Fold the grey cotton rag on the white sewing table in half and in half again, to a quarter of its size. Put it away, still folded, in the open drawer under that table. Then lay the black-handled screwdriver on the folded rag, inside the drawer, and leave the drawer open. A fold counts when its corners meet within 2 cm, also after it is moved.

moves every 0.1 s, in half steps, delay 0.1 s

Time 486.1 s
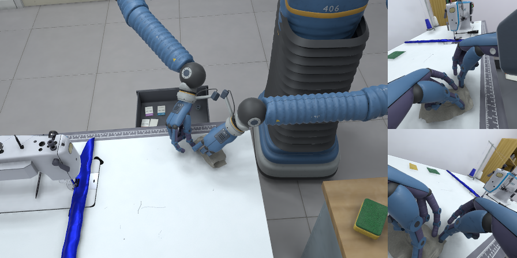C550 R479757449516592463427486433015t515520644i515564642m506536580r491532570e425688588 L495758452474586543574489566013t516472644i522424642m506465578r491468569e650713459

L509478494i499496500
L516472489498504502500i503503502
R502502502 L526470480495508505500i504506502e517494495
L524476480495508507500i503506501e519496495
L514486490e504500499
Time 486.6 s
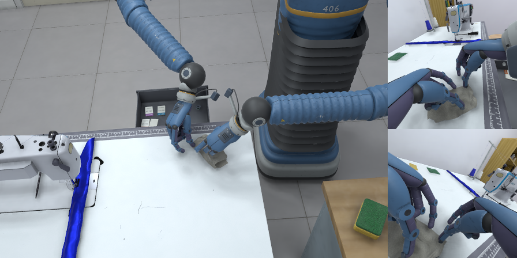C550 R479757449516592463427486433016t515519644i515564642m506536580r491532570e425688588 L498753448475586544576490564015t516472644i522420642m506465578r491468569e653711458

R502504502 Le494504501
Rt495497499
hold
L504494501498500502500t499512500i492500500m500500503r500500502
L508492499491500504500i492504500
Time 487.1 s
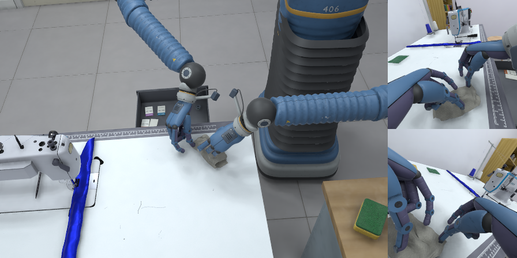C550 R479757449516591463427486433016t515519644i515564642m506536580r491532570e425688588 L500752447474586543577492563013t516472644i523423642m506465578r491468569e655710457

L514488499484502507500i494507500r500500501
L519482497476502510500
L523478496471502513500t499498500i500501499m501500499r500500499
L527476495467504516500t498502500i500501500m501500500r501500500
R502504500 L527480495467504516500i500504500
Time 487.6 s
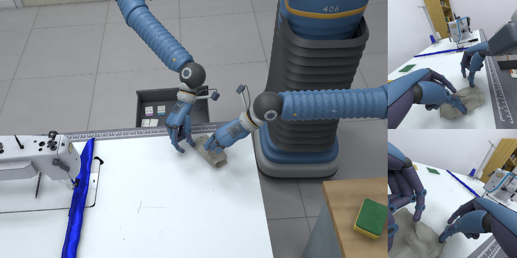C550 R479757449516592463427486433016t515519644i515564642m506536580r491532570e425688588 L503749445468590528578509562019t516482644i515429642m506466580r491468570e662709456

L524484492467502516500t498499500i500503500m500499500r500500499e539514499
L521490487466500518500t499497500i500502500m500499498r499500497
Rt495496499 L517494483466498518500t499502499i500501500m500499501r499500500
L514498478468496519500
L511502475468496521500r500500502
